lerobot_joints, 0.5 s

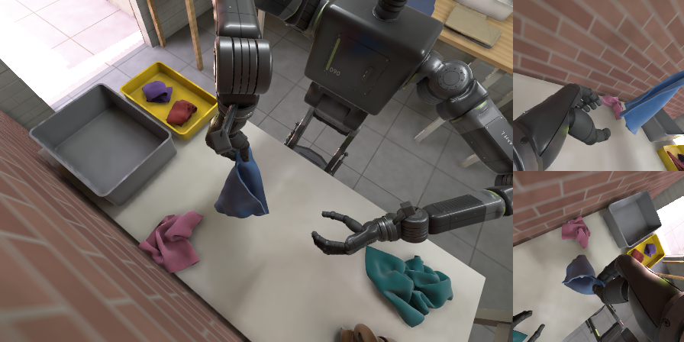R joints 126 10 -114 60 123 -96 109, 520 -49 432, -21 47 -85, 35 -78 -52, 0, tips 16 45 122, 16 58 126, 3 52 125, -12 49 122, -27 51 109. L joints 53 73 -72 113 121 -7 28, 469 182 242, 9 -93 -36, -99 -10 0, 50, tips 15 -14 125, 21 -79 125, 4 -79 126, -13 -80 122, -27 -82 109. Torso joints 351. Base. Camera 721 93 892, -38 -20 -90, -59 80 7
{"right_j1.pos": 126.4, "right_j2.pos": 10.4, "right_j3.pos": -114.2, "right_j4.pos": 60.1, "right_j5.pos": 122.9, "right_j6.pos": -96.5, "right_j7.pos": 108.8, "right_grip.pos": 0, "right_thumb_x.pos": 15.7, "right_thumb_y.pos": 45.4, "right_thumb_z.pos": 122.4, "right_index_x.pos": 16.1, "right_index_y.pos": 58.3, "right_index_z.pos": 125.7, "right_middle_x.pos": 3.0, "right_middle_y.pos": 52.4, "right_middle_z.pos": 124.6, "right_ring_x.pos": -12.3, "right_ring_y.pos": 49.4, "right_ring_z.pos": 121.5, "right_little_x.pos": -27.3, "right_little_y.pos": 51.1, "right_little_z.pos": 109.5, "left_j1.pos": 53.5, "left_j2.pos": 73.0, "left_j3.pos": -72.1, "left_j4.pos": 112.9, "left_j5.pos": 121.2, "left_j6.pos": -6.9, "left_j7.pos": 27.8, "left_grip.pos": 52, "left_thumb_x.pos": 14.7, "left_thumb_y.pos": -14.4, "left_thumb_z.pos": 124.8, "left_index_x.pos": 21.5, "left_index_y.pos": -79.0, "left_index_z.pos": 125.5, "left_middle_x.pos": 3.8, "left_middle_y.pos": -79.2, "left_middle_z.pos": 125.8, "left_ring_x.pos": -12.8, "left_ring_y.pos": -79.7, "left_ring_z.pos": 121.5, "left_little_x.pos": -27.1, "left_little_y.pos": -82.0, "left_little_z.pos": 109.4, "t1.pos": 351.0, "forward.pos": 0.0, "left.pos": 0.0, "turn_left.pos": 0.0}

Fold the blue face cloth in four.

{"right_j1.pos": 126.5, "right_j2.pos": 10.4, "right_j3.pos": -114.1, "right_j4.pos": 60.3, "right_j5.pos": 122.9, "right_j6.pos": -96.5, "right_j7.pos": 108.9, "right_grip.pos": 0, "right_thumb_x.pos": 19.4, "right_thumb_y.pos": 72.6, "right_thumb_z.pos": 107.4, "right_index_x.pos": 19.4, "right_index_y.pos": 37.1, "right_index_z.pos": 117.3, "right_middle_x.pos": 4.2, "right_middle_y.pos": 45.0, "right_middle_z.pos": 121.0, "right_ring_x.pos": -12.3, "right_ring_y.pos": 49.4, "right_ring_z.pos": 121.5, "right_little_x.pos": -27.3, "right_little_y.pos": 51.0, "right_little_z.pos": 109.5, "left_j1.pos": 51.2, "left_j2.pos": 56.7, "left_j3.pos": -61.2, "left_j4.pos": 97.2, "left_j5.pos": 130.9, "left_j6.pos": -20.2, "left_j7.pos": 17.1, "left_grip.pos": 40, "left_thumb_x.pos": 15.7, "left_thumb_y.pos": -23.9, "left_thumb_z.pos": 123.3, "left_index_x.pos": 20.9, "left_index_y.pos": -73.2, "left_index_z.pos": 125.4, "left_middle_x.pos": 3.8, "left_middle_y.pos": -74.1, "left_middle_z.pos": 125.3, "left_ring_x.pos": -12.8, "left_ring_y.pos": -72.9, "left_ring_z.pos": 121.6, "left_little_x.pos": -27.0, "left_little_y.pos": -75.2, "left_little_z.pos": 109.3, "t1.pos": 350.8, "forward.pos": -0.1, "left.pos": 0.0, "turn_left.pos": 0.0}
